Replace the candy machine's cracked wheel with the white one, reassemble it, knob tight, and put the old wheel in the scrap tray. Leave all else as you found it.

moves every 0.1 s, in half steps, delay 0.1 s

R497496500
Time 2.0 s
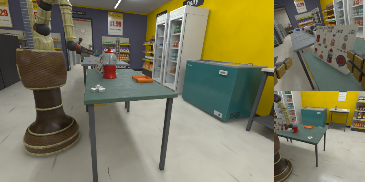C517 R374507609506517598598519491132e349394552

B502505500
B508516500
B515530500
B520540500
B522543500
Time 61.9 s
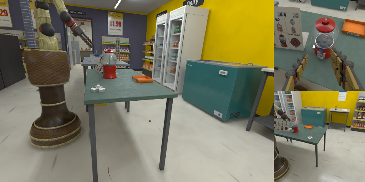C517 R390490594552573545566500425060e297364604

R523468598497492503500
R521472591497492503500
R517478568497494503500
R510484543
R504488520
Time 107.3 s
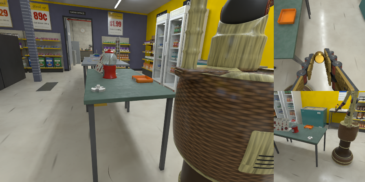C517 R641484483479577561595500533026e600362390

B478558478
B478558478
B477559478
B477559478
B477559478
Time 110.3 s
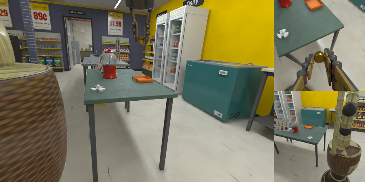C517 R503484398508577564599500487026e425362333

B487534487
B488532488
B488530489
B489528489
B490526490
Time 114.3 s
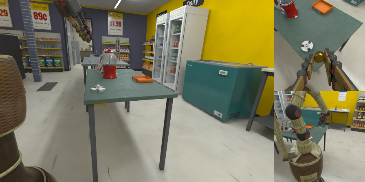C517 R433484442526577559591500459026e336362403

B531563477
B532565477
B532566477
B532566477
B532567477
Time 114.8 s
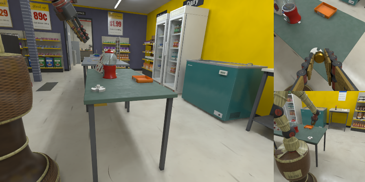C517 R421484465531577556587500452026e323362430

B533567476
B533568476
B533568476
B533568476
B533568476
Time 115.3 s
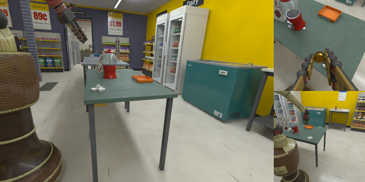C517 R409484492536577553583500444026e309362466

B533567476
B533566476
B532566477
B532565477
B531564477
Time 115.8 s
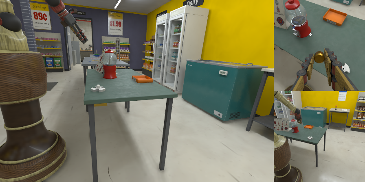C517 R400484520541577550577500437026e298362503

B530563478
B530561478
B529560479
B528558480
B527556480
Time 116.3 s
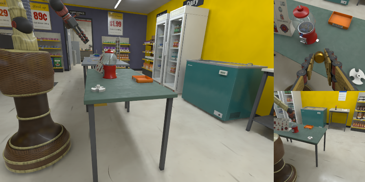C517 R394484547545577546572500430026e290362539

B526554481
B525552482
B524549483
B522546483
B521544484
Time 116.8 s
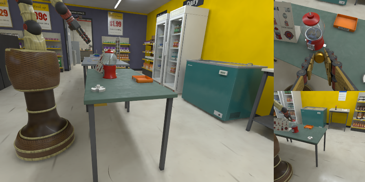C517 R391484569548577543567500425026e287362570

B520542486
B518538487
B517535487
B516533488
B514530490
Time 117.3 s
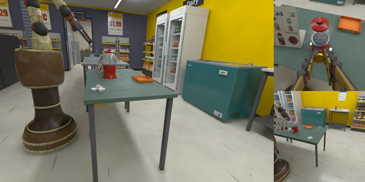C517 R389484586550577540563500422026e285362593

B512526491
B511522492
B509519493
B507516494
B506512496
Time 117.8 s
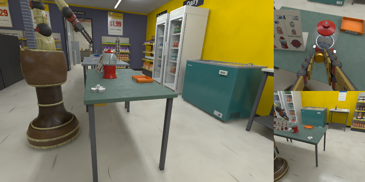C517 R389484596551577539560500420026e285362607

B504509497
B502506498
hold
hold
hold
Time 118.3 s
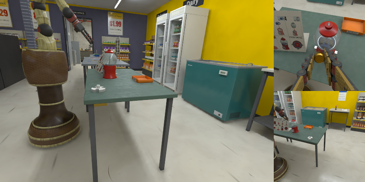C517 R389484599552577538559500420026e285362612

hold
hold
hold
R498500499
R513514485496502505500
R531534471492506509500
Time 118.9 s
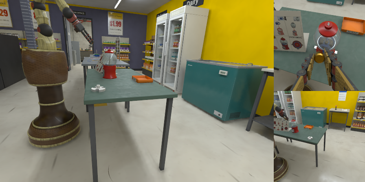C517 R389484599552577538559500420026e286362611

R548552457491508513500
R558564450490508515500
R562570448487506518500
R564570452485506517500
R567568460485506517500
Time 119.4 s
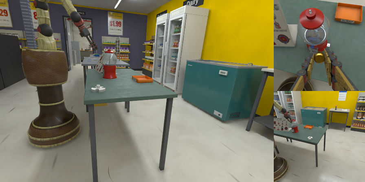C517 R402499587542586529555501417026e306368602

R569568464485504517500
R572568470485502517500
R575570475487500518500
R575568484487500518500
R577568488487500515500
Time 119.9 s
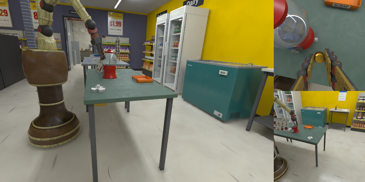C517 R423520577526595517553501415026e334382594

R579568495487498515500
R578568502487496515500
R580566506485494517500
R579568511487494515500
R566578513489496512500
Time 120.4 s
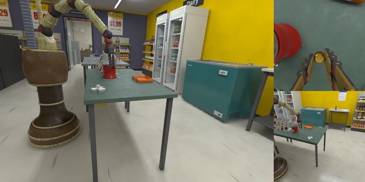C517 R445540576508599506555501417026e359407595

R549586511491496508500
R527584505495498503500
R510574504
R500550503
R496528502500500497520
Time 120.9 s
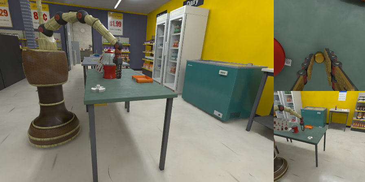C517 R457563578499600500557501418026e373433597

R497508500
hold
R499498502
hold
hold
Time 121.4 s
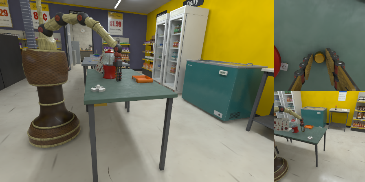C517 R457567578500600500557500418038e374436597

hold
R496496502
hold
R497496500
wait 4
R496494502
hold
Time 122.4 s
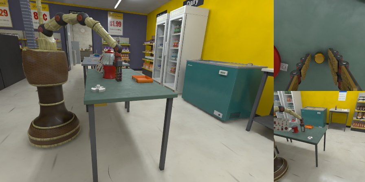C517 R457567578500600500557500418046e374436597

hold
hold
R497466500
R494432500
R487404499502504494500
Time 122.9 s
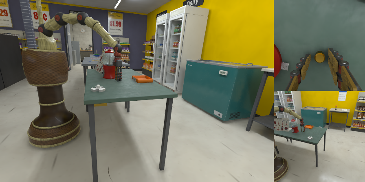C517 R457565578500600500557500418046e373434597

R476398497508510488500
R468392494510514485500
R464394492512514484500
R464396495513516482500
R463396500512516481500
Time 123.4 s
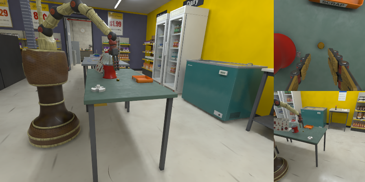C517 R451538577512599506550499413046e360408595

R461396505512514481500
R460396512510514480500
R460400521510514480500
R458404532511512478500
R456410541510510477500
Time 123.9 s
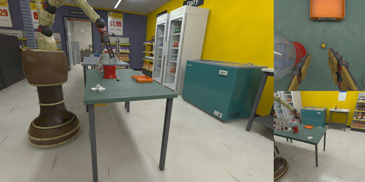C517 R441511579534593513537499407046e338383598

R455414551509508478500
R456420562509506478500
R456430571509502478500
R455440578507500480500
R458448581507500480500
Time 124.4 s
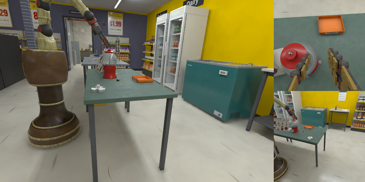C517 R429489594555582517530499405046e312368607

R471466573507498483500
R484486558506498487500
R500510540504498493500
R512524526
R509518511502498501500
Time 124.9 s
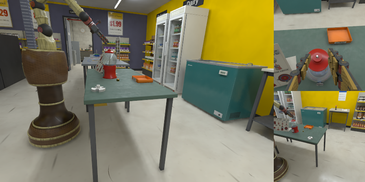C517 R423483612566572521531499405046e298368615

R502504501
hold
R494494500
hold
hold
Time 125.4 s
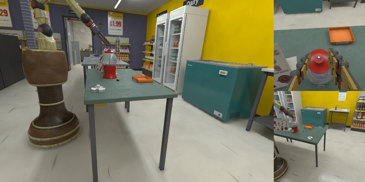C517 R425485613565573522531500405046e300369614

hold
R500498500
hold
hold
hold
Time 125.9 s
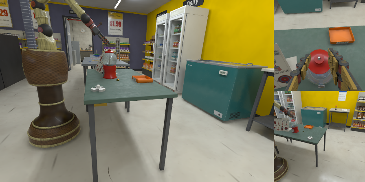C517 R425486613565573522531500405046e301370614

R502514504
R509534508
R512540508
R510536506
R505526504
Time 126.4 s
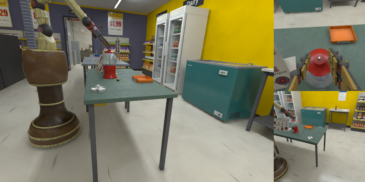C517 R428493615565573522532500405046e305373614

R500516503
hold
R497498500
hold
R497498500500500500474
hold
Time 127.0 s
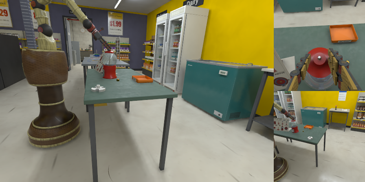C517 R429497615565573522532500405046e307377614

hold
hold
hold
hold
hold
hold
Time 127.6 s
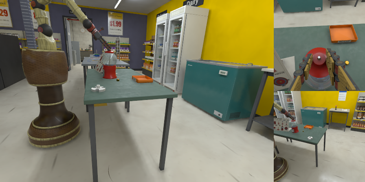C517 R429496615565573522532500405034e307376614

hold
hold
hold
hold
R496480502
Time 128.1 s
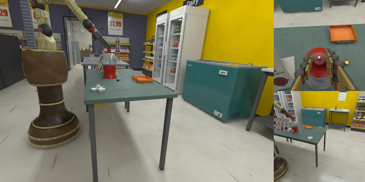C517 R429496615565573521532499405033e307376614

R494454500
R497424497
R497414492
R502418470500502500500
R508434443501504498500
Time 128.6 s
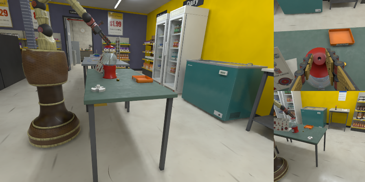C517 R428481613565573521531500405033e302368614

R512466417501506498500
R512496401498510499500
R511524403498508499500
R509542412498506499500
R506556417
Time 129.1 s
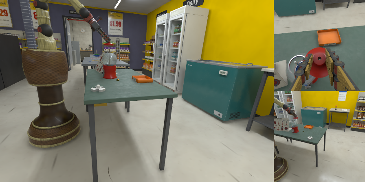C517 R431480590566573518526501403033e305367608

R505562422
R505568427
R504570432
R504574435
R504574435498502499500
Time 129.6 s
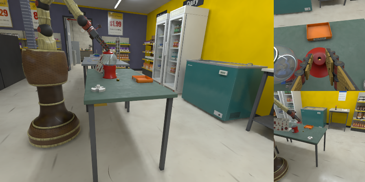C517 R434499569567572518525500403033e317379596

R503576436
R503574436
R505574437
R505576437500502500500
R506576436
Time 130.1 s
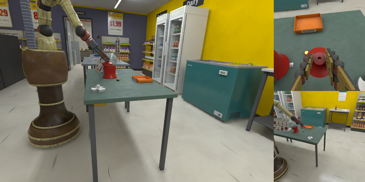C517 R436521551567573517525501403033e328395582

R506574436
R505574437
R505574440
R504574450
R502572464498500499500
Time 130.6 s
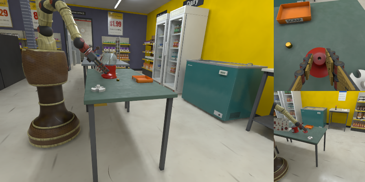C517 R438543533566573518524501403033e336414568

R500568479
R499560492
R498544499
R497526503497502500513
R497508503
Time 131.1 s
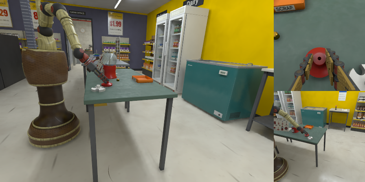C517 R439560529567573517525501403033e340429561

R497500503
hold
hold
hold
hold
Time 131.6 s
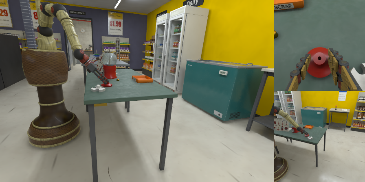C517 R439561529567573516524500403046e340431562

hold
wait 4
R489466501e490486502
R483434501500498500540e478460510
R481410515499498504540
R483406538498496511540
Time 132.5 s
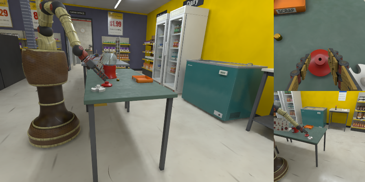C517 R437552529566573517525500403046e337426563

R489406555495496517540
R494408564496494520540
R496410568496494520540
R494412567496494520540
R495412570494492522538
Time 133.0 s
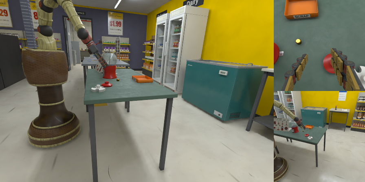C517 R434528545553583515528500404066e335400576

R493414574494492522500
R494418577494492522500
R492422581494490522500
R493426584493490523500
R493432587491490522500
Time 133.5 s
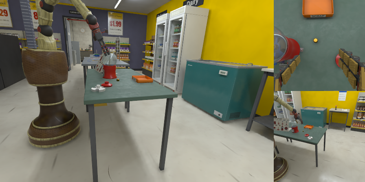C517 R433507566535593513535500406100e332382591

R493434590493488520500
R492440594493488520500
R492444597493488520500
R492448600491486522500
R491454601490486520500
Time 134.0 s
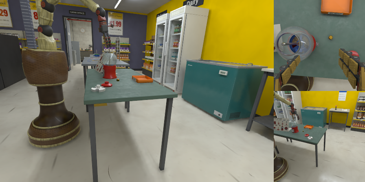C517 R431491591516598507544499410100e330374605

R491462601491486519500
R491472588493486517500
R493486571494490513500
R494510546498494509500
R496522523500496503500
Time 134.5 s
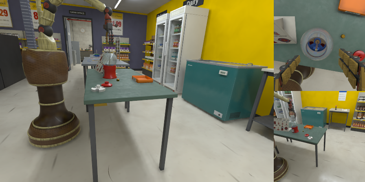C517 R430485613501600500554499416100e332374617

R495518509
hold
R497496500500500500500
R499496502
hold
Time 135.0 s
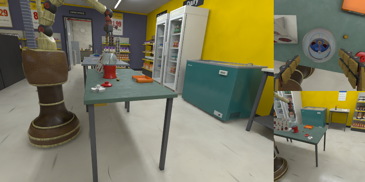C517 R430488615500600500555500416100e334375618

R497500503
R497522500
R497546500
R499558502
R500556503
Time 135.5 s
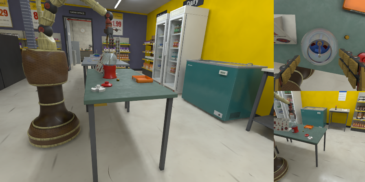C517 R430495615500600500555500416100e337377618

R499542502
R496524502
R494508500
hold
hold
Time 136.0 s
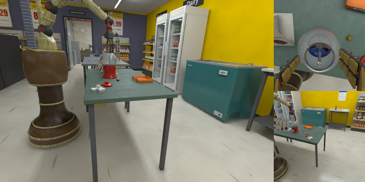C517 R430504615500600500555500416100e340381618

R497498500500500500467
hold
hold
hold
hold
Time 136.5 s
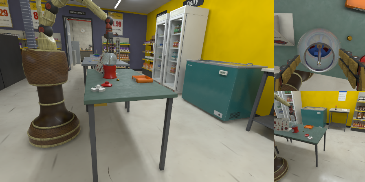C517 R430505615500600500555500416097e340381618

hold
hold
hold
hold
hold
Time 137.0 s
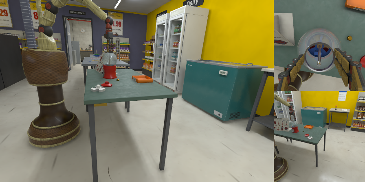C517 R430504615500600500555500416078e340381618

hold
hold
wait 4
R496472502
R496444502
R497412503
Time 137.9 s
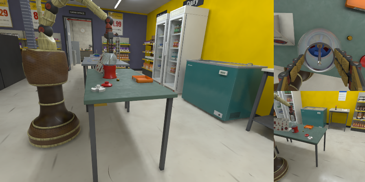C517 R430503615500600500555500416078e340380618

R496394502
R499384502
R500384500
R500386500
R498386499
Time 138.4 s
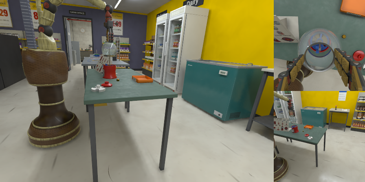C517 R430476615500600500555500416078e331372619

R493392486500502500500
R492404466500506500500
R485432436500512500500
R480466411500516500500
R478510406500516500500
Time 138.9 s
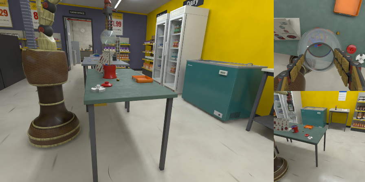C517 R428451608500600500550500414078e325367616

R480544413498516499500
R481572430497514500500
R485584444499512502500
R487592454500508500500
R487596457498508499500
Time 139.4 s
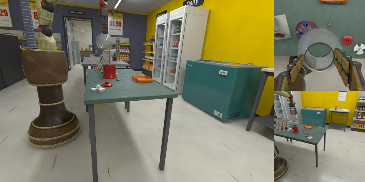C517 R424465586500600500538501407078e325369608

R486598461498508499500
R487598467498506499500
R488600468500506500500
R490598469500506500500
R490600469497506500500
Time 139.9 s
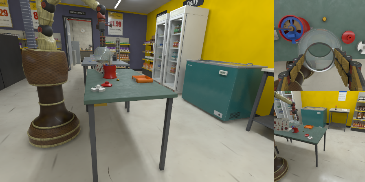C517 R422493575500600501531501405078e332376602

R490600469497506500500
R491600474498506499500
R492600479
R493590486500502500500
R494574495500502500500
